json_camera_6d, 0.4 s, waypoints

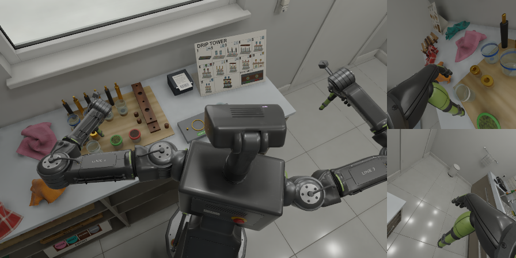R 580 -105 1029, -3 53 85, 93 -30 22, 96, tips 15 -12 123, 21 106 124, 4 106 125, -13 107 122, -28 104 102. L -466 38 1112, -3 54 84, 96 -22 17, 94, tips 15 8 124, 24 -101 125, 7 -101 125, -10 -40 66, -21 -39 60. Base. Camera 1941, 3 -52 -85
{"right": {"position": [0.580, -0.105, 1.029], "rotation": [-0.371, -0.796, 0.478, 0.928, -0.300, 0.222], "gripper": 0.096, "thumb": [0.015, -0.012, 0.123], "index": [0.021, 0.106, 0.124], "middle": [0.004, 0.106, 0.125], "ring": [-0.013, 0.107, 0.122], "little": [-0.028, 0.104, 0.102]}, "left": {"position": [-0.466, 0.038, 1.112], "rotation": [-0.275, -0.813, 0.513, 0.961, -0.216, 0.173], "gripper": 0.094, "thumb": [0.015, 0.008, 0.124], "index": [0.024, -0.101, 0.125], "middle": [0.007, -0.101, 0.125], "ring": [-0.010, -0.040, 0.066], "little": [-0.021, -0.039, 0.060]}, "base": [0.000, 0.000, 0.000]}

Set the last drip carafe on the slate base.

{"right": {"position": [0.580, -0.105, 1.029], "rotation": [-0.372, -0.796, 0.478, 0.928, -0.300, 0.222], "gripper": 0.096, "thumb": [0.015, -0.012, 0.123], "index": [0.021, 0.106, 0.124], "middle": [0.004, 0.106, 0.125], "ring": [-0.013, 0.107, 0.122], "little": [-0.028, 0.104, 0.102]}, "left": {"position": [-0.465, 0.045, 1.121], "rotation": [-0.283, -0.817, 0.502, 0.959, -0.225, 0.175], "gripper": 0.087, "thumb": [0.015, 0.001, 0.124], "index": [0.024, -0.096, 0.125], "middle": [0.007, -0.096, 0.125], "ring": [-0.010, -0.040, 0.066], "little": [-0.021, -0.039, 0.060]}, "base": [0.000, 0.000, 0.000]}
